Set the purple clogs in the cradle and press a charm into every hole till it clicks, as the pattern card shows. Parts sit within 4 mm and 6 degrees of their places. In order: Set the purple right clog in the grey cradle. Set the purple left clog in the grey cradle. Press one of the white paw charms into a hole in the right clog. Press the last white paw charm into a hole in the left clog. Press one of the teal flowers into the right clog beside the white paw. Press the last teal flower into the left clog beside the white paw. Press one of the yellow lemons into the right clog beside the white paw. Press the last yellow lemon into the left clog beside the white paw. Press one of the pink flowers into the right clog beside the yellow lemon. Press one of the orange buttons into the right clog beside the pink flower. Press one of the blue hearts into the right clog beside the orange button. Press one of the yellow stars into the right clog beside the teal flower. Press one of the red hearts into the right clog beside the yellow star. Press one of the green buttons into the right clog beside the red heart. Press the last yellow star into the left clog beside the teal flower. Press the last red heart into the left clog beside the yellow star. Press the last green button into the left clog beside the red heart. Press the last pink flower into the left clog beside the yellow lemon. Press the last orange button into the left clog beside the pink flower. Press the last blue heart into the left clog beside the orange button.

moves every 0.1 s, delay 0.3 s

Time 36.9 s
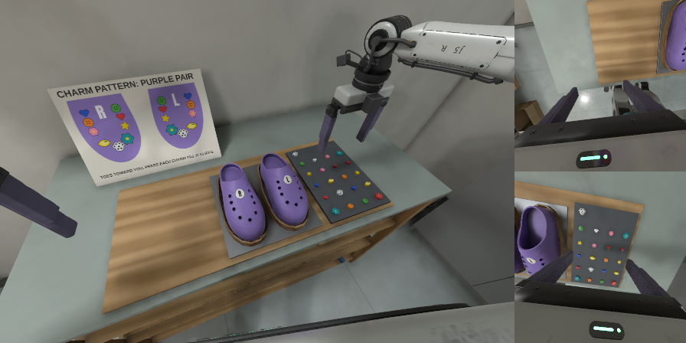C549 R561594358500600500594500533128e603521296 L411572276501600500594499533110e362530224 E493549

L495505497
hold
hold
hold
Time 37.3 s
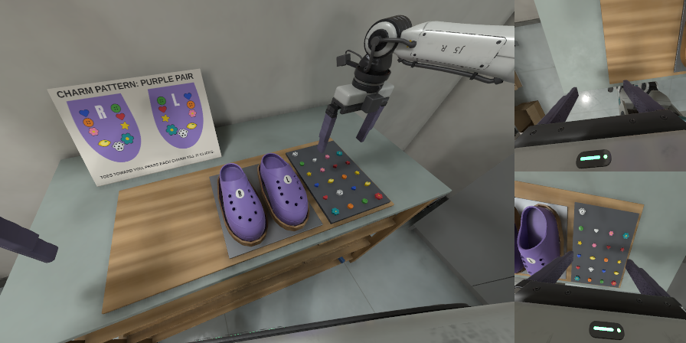C549 R561594358500600500594500533128e603521296 L401581271500600500594500533110e362535211 E493549

R500504492500501500460
R501510483500501500460
R503520472500500500460
R504528464500500500500
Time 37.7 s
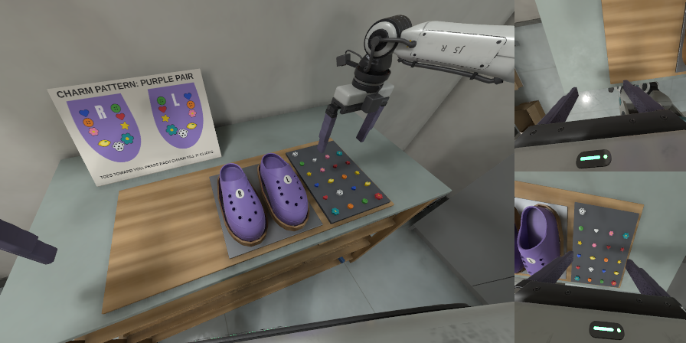C549 R561595356500600500594500533128e604521295 L401581271500600500594500533110e362535210 E493549

R503534462500500500460
R503535465500500500460
R502531475499500501460
R501525485499500501467
